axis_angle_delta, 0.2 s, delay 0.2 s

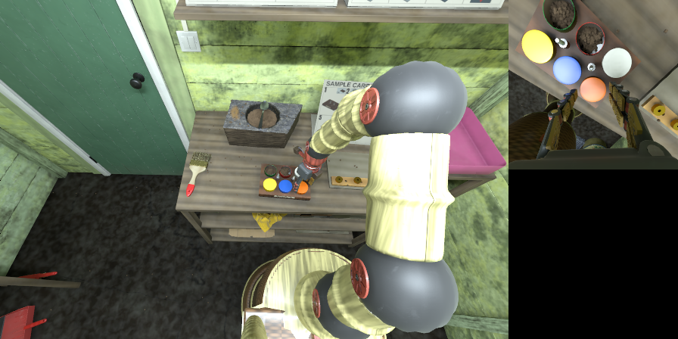R 466 -4 874, 0 0 -100, 62 -78 0, 68. Base. Head 2 60. Camera 44 194 1719, 50 1 -86, 3 -100 0

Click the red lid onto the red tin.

position: 0.8 -8.0 1.4; rotation: -0.04 0.64 0.76 0.7; gripper: 6.7
base: 0.0 0.0 0.0
